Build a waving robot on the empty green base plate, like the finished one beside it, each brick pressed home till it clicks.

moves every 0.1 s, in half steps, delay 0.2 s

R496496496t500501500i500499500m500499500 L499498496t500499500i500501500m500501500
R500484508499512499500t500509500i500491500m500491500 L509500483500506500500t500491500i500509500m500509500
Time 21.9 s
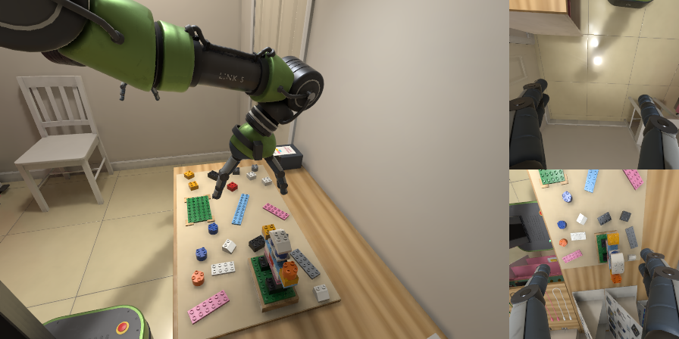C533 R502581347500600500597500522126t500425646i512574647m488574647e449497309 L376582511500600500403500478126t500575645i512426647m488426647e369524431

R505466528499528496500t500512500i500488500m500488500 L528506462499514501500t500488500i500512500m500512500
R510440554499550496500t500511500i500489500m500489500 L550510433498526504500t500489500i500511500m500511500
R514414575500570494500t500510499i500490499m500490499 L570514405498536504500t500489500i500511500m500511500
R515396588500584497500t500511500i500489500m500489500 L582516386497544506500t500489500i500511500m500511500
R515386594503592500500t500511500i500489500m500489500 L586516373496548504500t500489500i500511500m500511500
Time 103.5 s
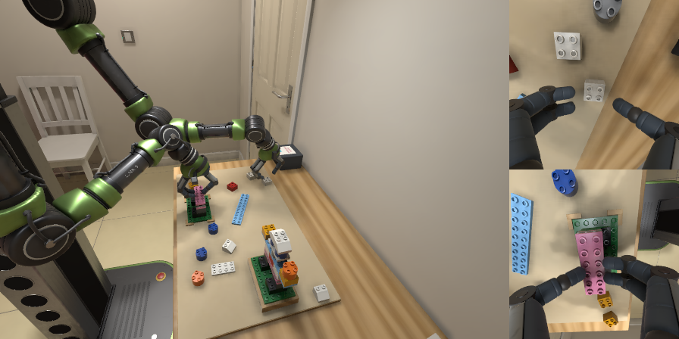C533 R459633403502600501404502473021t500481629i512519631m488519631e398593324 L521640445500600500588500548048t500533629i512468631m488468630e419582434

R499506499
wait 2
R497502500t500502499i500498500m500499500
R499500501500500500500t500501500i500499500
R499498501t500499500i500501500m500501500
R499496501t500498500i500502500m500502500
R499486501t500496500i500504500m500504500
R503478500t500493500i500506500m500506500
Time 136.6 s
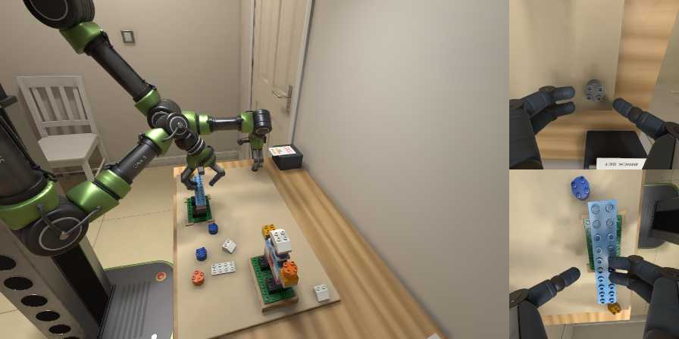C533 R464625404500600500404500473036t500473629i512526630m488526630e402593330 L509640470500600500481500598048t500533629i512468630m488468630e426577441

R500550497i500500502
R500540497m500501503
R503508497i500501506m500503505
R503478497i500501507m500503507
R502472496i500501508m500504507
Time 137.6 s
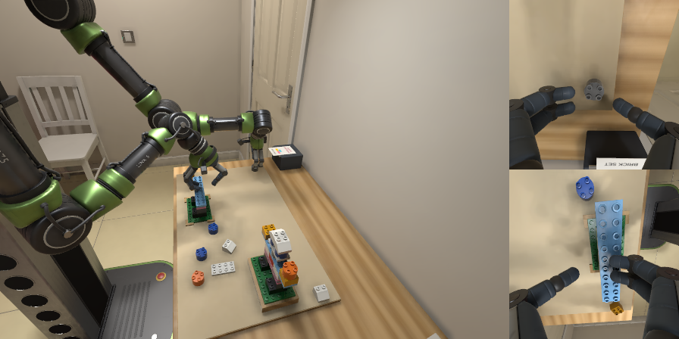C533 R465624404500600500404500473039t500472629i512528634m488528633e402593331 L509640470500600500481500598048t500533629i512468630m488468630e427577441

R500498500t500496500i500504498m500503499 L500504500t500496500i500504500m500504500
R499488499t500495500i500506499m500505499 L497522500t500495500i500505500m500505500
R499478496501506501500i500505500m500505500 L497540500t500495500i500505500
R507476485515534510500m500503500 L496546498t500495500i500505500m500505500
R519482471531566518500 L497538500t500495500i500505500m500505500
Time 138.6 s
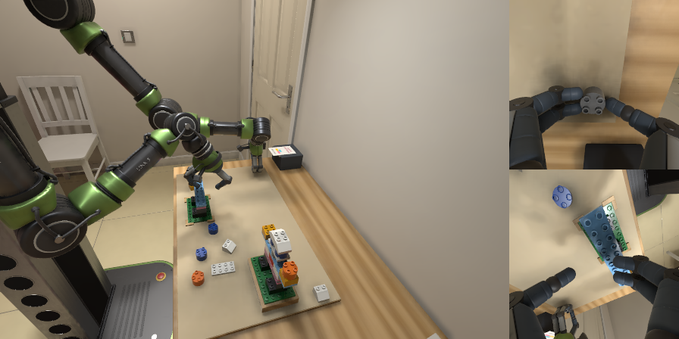C533 R469621398492596528405484527047t500467629i512532631m488532631e401593328 L509648470500600500481500598026t500522630i512479630m488479630e427577441

R525520451543616531500 Lt500492495i500505497m500506497
R521524450542618532500 L497498500t500484489i500512494m500512494
R520526448539618532500 L499490499t500478485i500516492m500517491
R515528447537620533500 L497474500t500481487i500516491m500517491
R513528447535620533500 L496454496t500482490i500518491m500518490
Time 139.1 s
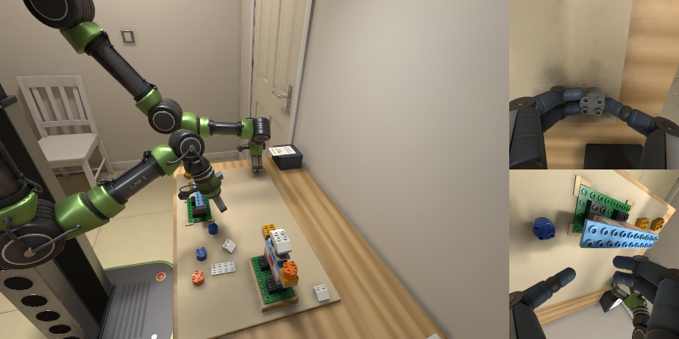C533 R474625390504583555448455573048t500467629i512532631m488532631e396593323 L508647470500600499481500598023t500519627i512479630m488479631e427577441

R510528444533620535500 L479436470500512500500t500484491i500518490
R507526444532620536500 L462424440501528501500
R504524441530620537500 L443428411500544503500
R503524439529620539500 L430436395499554501500
R500522439526620539500 L422446389499560501500
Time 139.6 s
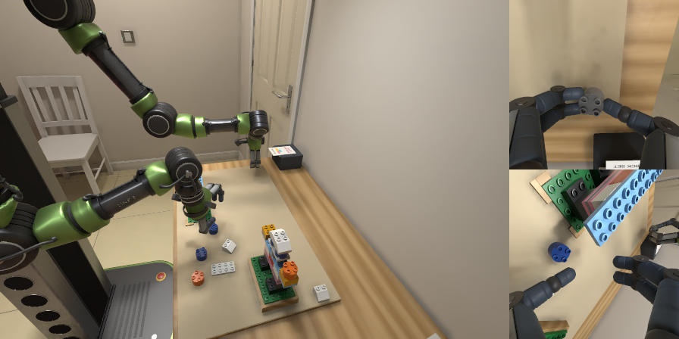C533 R477630380533574559523433571048t500467629i512532631m488532631e388593319 L505638465500600500489500599022t500518626i512479631m488479631e423580439

R499520438526620539500 L419452386499564501500
R496518438525620540500 L418458385499568501500
R494516436523620542500 L418460385499572501500t500484493m500519489
R492514436522620543500 L415464385499574501500
R490512435522620543500 L414464386499576501500
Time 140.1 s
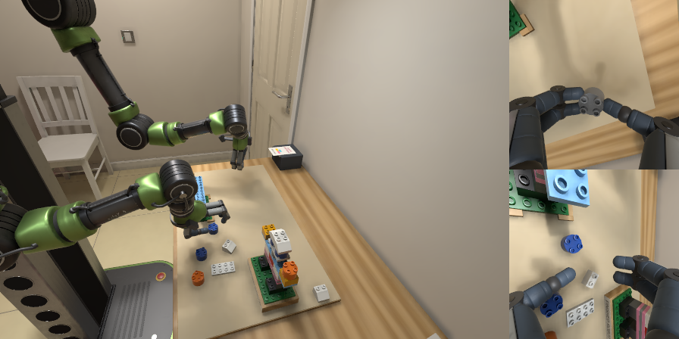C533 R478634367554578533580441508048t500467629i512532631m488532631e382592319 L489627442499600500534501594022t500518626i512479631m488479631e400590431

R489512433522620543500 L414468386497578503500
R486510433520620544500 L414470386496580504500
R486510433520620544500 L412474385494580506500
R483510433520620544500 L412478388493580507500
R483508433522620543500 L415486393493576507500
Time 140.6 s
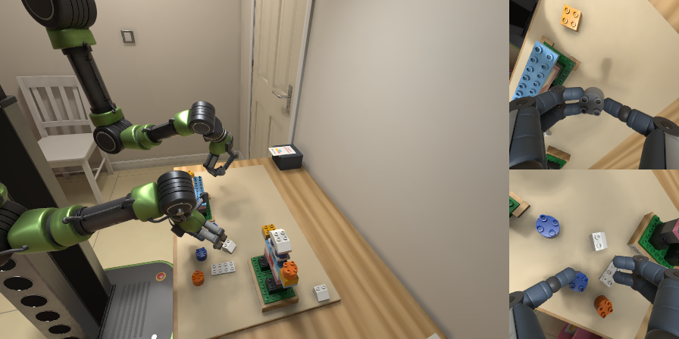C533 R476637353544590504571468437048t500467629i512532631m488532631e380591321 L473621419497600500577503564022t500518627i512479631m488479631e383593431

R482508432523620544500 L423496405491568508500
R480508433524620543500 L445512434493548507500i500519489m500519488
R482508434523616542500 L470522463
R483506444520600536500 L486522486
R487504457516578529500 L494514494499504501500
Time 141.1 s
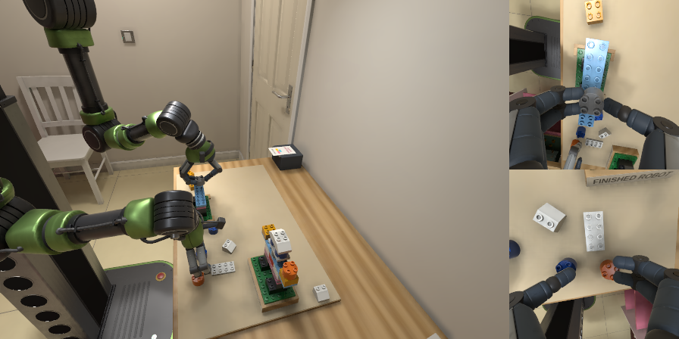C533 R472639340514599495507494400048t500467629i512532631m488532631e380591325 L460621403492600498595508529022t500518627i512479631m488479631e374593433

R489500474511550517500
hold
hold
hold
hold
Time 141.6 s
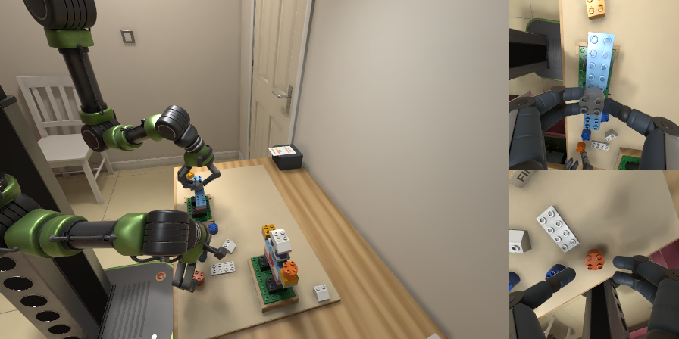C533 R470640334500600500472500404048t500467629i512532631m488532631e380591327 L460623402491600498596509527022t500518627i512479631m488479631e374593433

Lt500484493
hold
hold
L497498503
hold
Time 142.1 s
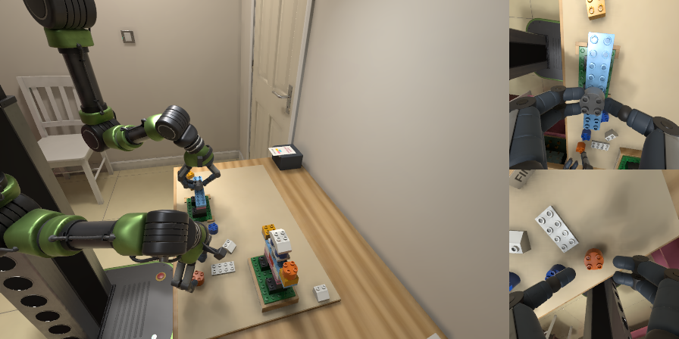C533 R470640334500600500472500404048t500467629i512532631m488532631e380591327 L460623402491600498596509527022t500519628i512480631m488479631e374593433

hold
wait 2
L499502501501500501500
L500502503501500504500
L500506503
L501506501
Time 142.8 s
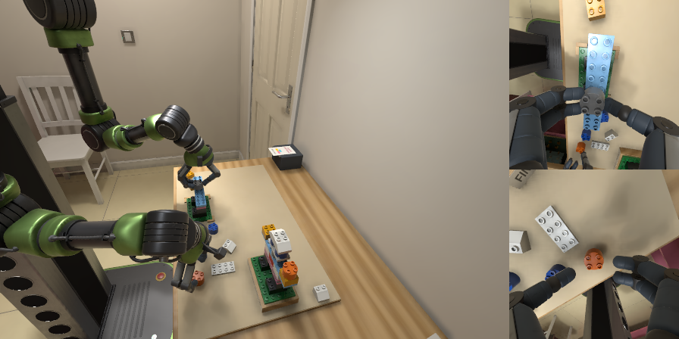C533 R470640334500600500472500404048t500467629i512532631m488532631e380591327 L460623402491600498596509527022t500519628i512480631m488480631e373593433

L500508500
L499510499
L497514500
L497520500500500503500
L497522500
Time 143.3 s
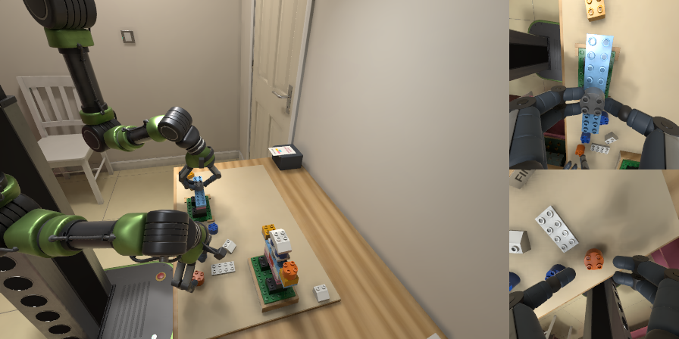C533 R470640334500600500472500404048t500467629i512532631m488532631e380591327 L460624403489599498596511527022t500519628i512480631m488479631e374593433

R500500500 L499526501500500506500
hold
Lt500481487i500517492m500517492
L496510501500500500500
L496502501
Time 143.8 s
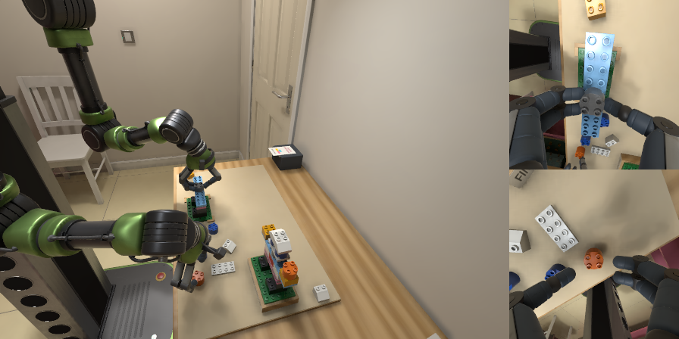C533 R470640334500600500472500404048t500467629i512532631m488532631e380591327 L460626403488599498596512527022t500519627i512479630m488479630e375593433

L496500501
L496500501501500499500
hold
hold
hold
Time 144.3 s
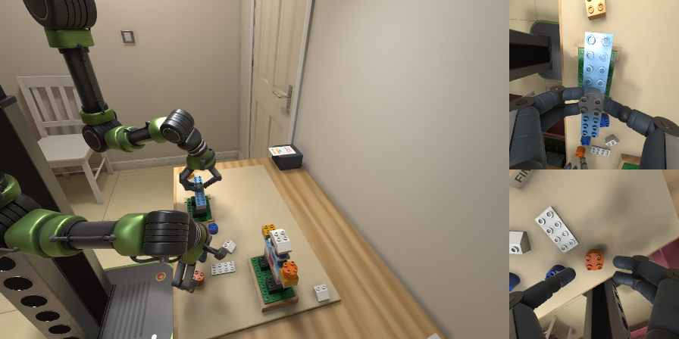C533 R470640334500600500472500404048t500467629i512532631m488532631e380591327 L460626403488599498596513527022t500518626i512479631m488479630e375593433

L499500501t500486493i500514494m500514494
L500498500500500500500t500495498i500505498m500505498
L500496500t500501500i500499500m500499500
L499492501t500502500i500498500m500498500
L497472500t500503500i500497500m500497500
L494454506t500504500i500496500m500496500
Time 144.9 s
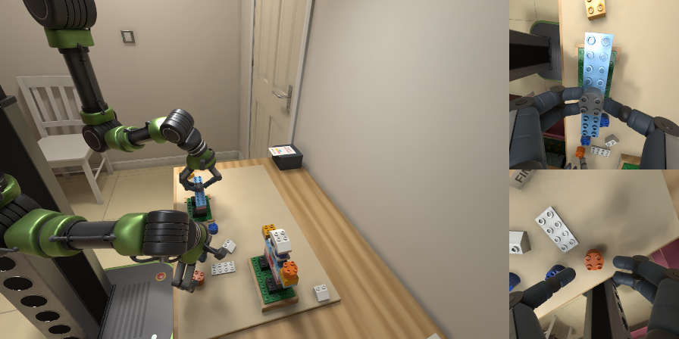C533 R470640334500600500472500404048t500467629i512532631m488532631e380591327 L460626403487599498596513527025t500519627i512478631m488477631e375593433

L484454535502490496500t500511501i500491499m500490500
L467472573502482493500t500511502i500492500m500492500
L455502604503472492500m500495500
L448526616503468492500i500498500
L445544619503466492500
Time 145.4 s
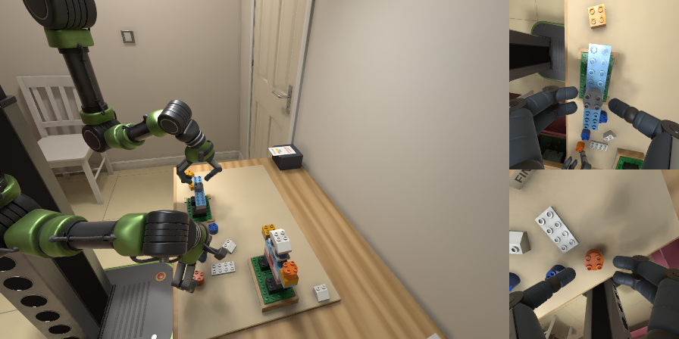C533 R470640334500600500472500404048t500467629i512532631m488532631e380591327 L459620407489599498595511530042t500529628i512470631m488469631e373593433

L443552617504464493500t500501501
L444558615504462493500
L444560615504460493500
L442562613504458493500
L442562610506458494500
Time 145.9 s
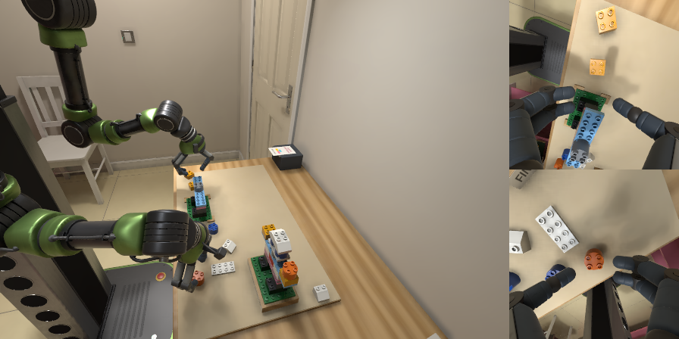C533 R470640334500600500472500404048t500467629i512532631m488532631e380591327 L449627429495600497586506551048t500533630i512468631m488468631e354591437

L450552592506464494500
L460542571504472496500
L473526545
L487512524503490497500
hold
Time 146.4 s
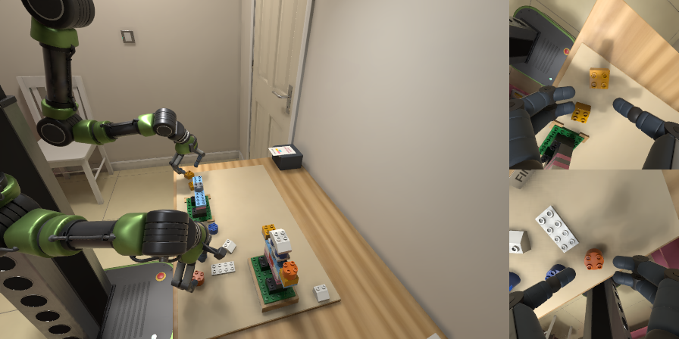C533 R470640334500600500472500404048t500467629i512532631m488532631e380591327 L439639450499600499569501572048t500533630i512468631m488468631e341587429

hold
L497500500500500500500
L499500499
hold
L500504500t500496500i500504500m500504500
L500524500t500495500i500505500m500505500
L500544500t500495500i500505500
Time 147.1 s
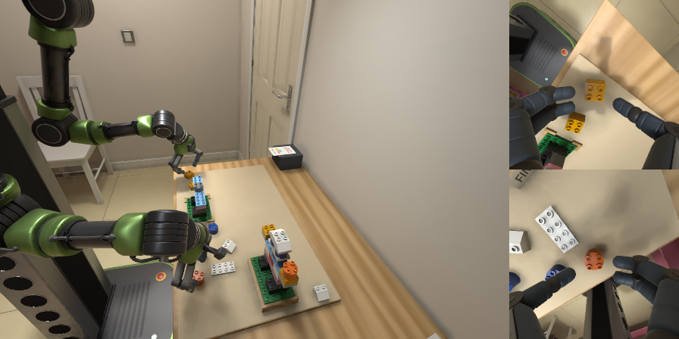C533 R470640334500600500472500404048t500467629i512532631m488532631e380591327 L437640452500600500567500574048t500533630i512468631m488468631e340587429

L500548500t500495500i500505500m500506500
L500540500t500495500i500505500m500506500
L500524500t500495500i500505500m500505500
Lt500495500i500505500m500506500
Lt500495500i500505500m500506500
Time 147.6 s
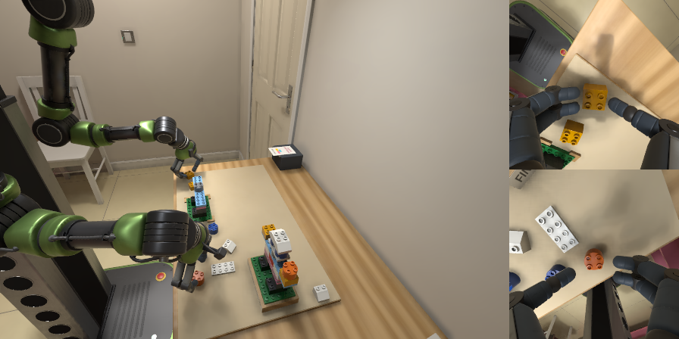C533 R470640334500600500472500404048t500467629i512532631m488532631e380591327 L438647452500600500567500574032t500525630i512475631m488476631e340587429

Lt500496498i500503499m500503499
Lt500488492i500509495m500509495
Lt500480486i500515492m500515491
L499498501t500479485i500516491m500517491
L499492501t500480487i500517492
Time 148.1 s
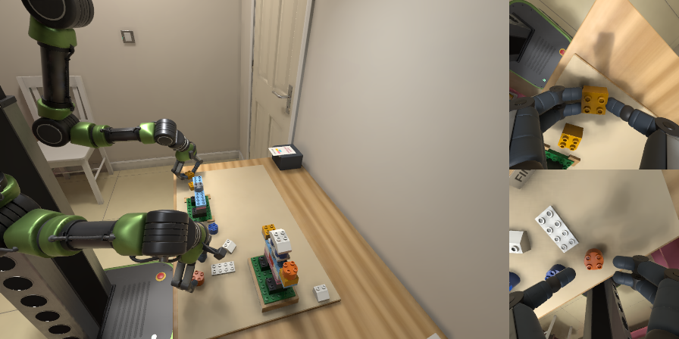C533 R470640334500600500472500404048t500467629i512532631m488532631e380591327 L438648452500600500567500574025t500521628i512479630m488479630e340587429

L497474500t500481489
L500454494500502500500m500518491
L513428471499516501500
L530412441498530504500
L543406415498544504500
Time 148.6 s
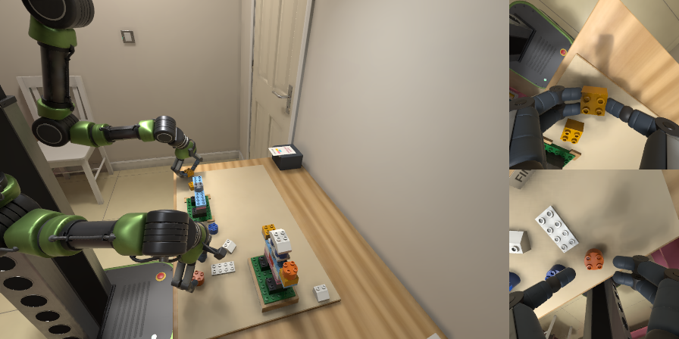C533 R470640334500600500472500404048t500467629i512532631m488532631e380591327 L438642451500600500568500573025t500520627i512478630m488478630e340587429

L551410397498554504500
L555418384497558503500
L557426380496558504500
L558440381496552504500
L555456392496544504500
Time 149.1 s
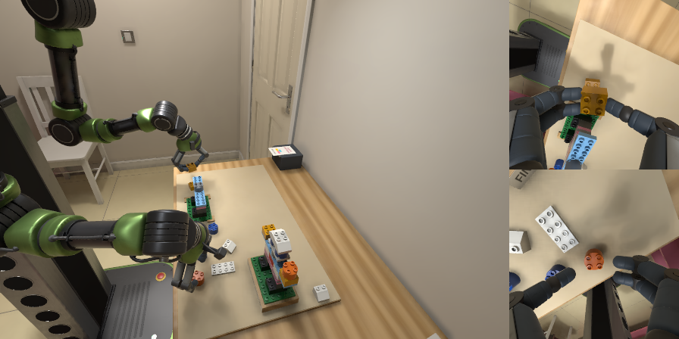C533 R470640334500600500472500404048t500467629i512532631m488532631e380591327 L448625432497600500589503546025t500520627i512478630m488479630e351590436

L539484422497530503500
L521506455
L508514482
L500512494
hold
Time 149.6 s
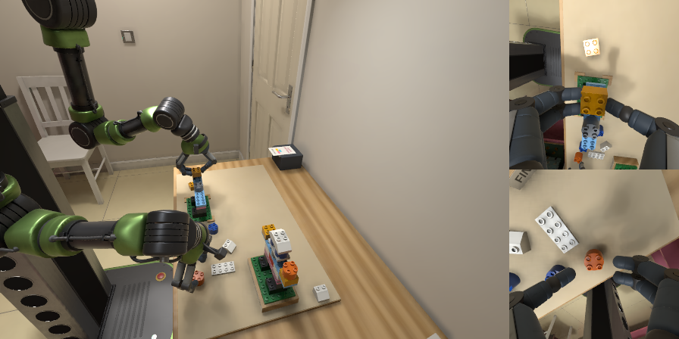C533 R470640334500600500472500404048t500467629i512532631m488532631e380591327 L455621418495600499596505528025t500520627i512478630m488479630e362592437

hold
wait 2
L499502501t500482490i500518491
L500504500500502503500
L500506500
L500508500
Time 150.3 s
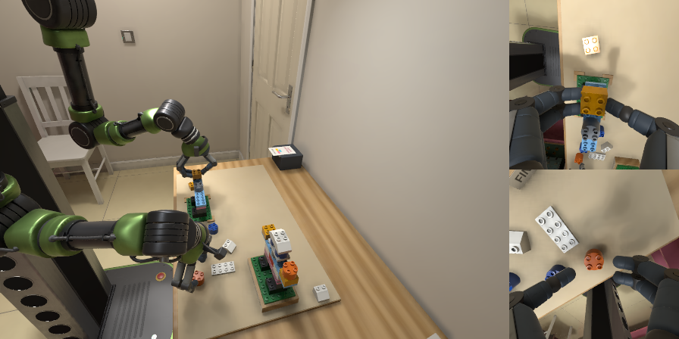C533 R470640334500600500472500404048t500467629i512532631m488532631e380591327 L455623418495600499596505528025t500520627i512478630m488479630e362592437

L499508501500500500500
L497510500
L499514499
L499520499499500501500
L500522497498500504500
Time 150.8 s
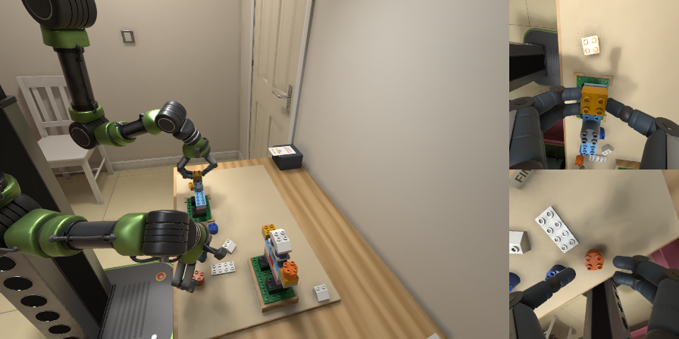C533 R470640334500600500472500404048t500467629i512532631m488532631e380591327 L455624418494600499596506527025t500521627i512479630m488479630e362592436

L500524497
L500520497498500504500
Lt500481488i500517492m500517492
L499510499
L497502500500500500500
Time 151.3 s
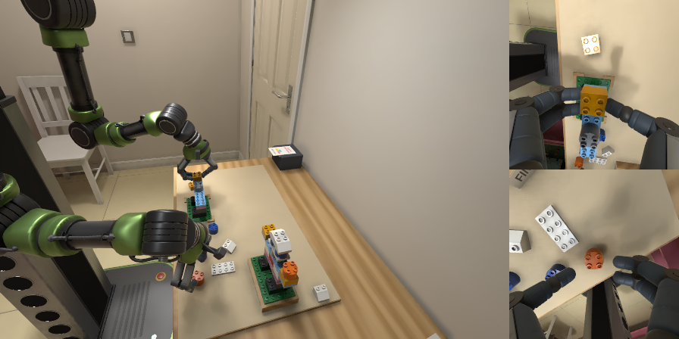C533 R470640334500600500472500404048t500467629i512532631m488532631e380591327 L455626418493600498596507527024t500520626i512478629m488478630e363592436

L497500500
L497500500501500499500
hold
hold
hold
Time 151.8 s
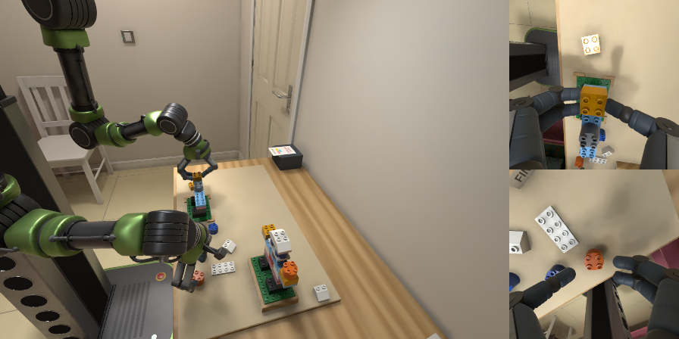C533 R470640334500600500472500404048t500467629i512532631m488532631e380591327 L455626418493600498596508527025t500520626i512478629m488478630e362592436

L499500499t500490495i500509497m500509497
L500498500t500500499i500501500m500501500
L500496500t500501500i500499500m500499500
L500492500t500502500i500498500m500498500
L500472500t500503500i500497500m500497500
L496456504500498500500t500508501i500492500m500492500
L484462526500486497500t500510502m500492500
L469486552502474493500t500507502m500494500
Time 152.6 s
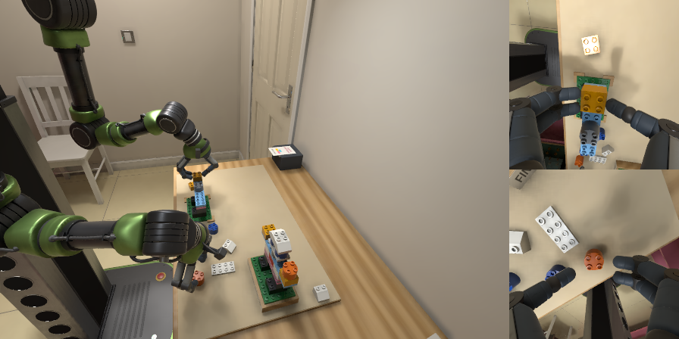C533 R470640334500600500472500404048t500467629i512532631m488532631e380591327 L455623418493600498596507527034t500525627i512473630m488473630e363593436

L462524564503468492500m500498500
L460558566504468493500t500502501
L463582554504472493500i500500501
L468592545503478494500
L474584533503484494500
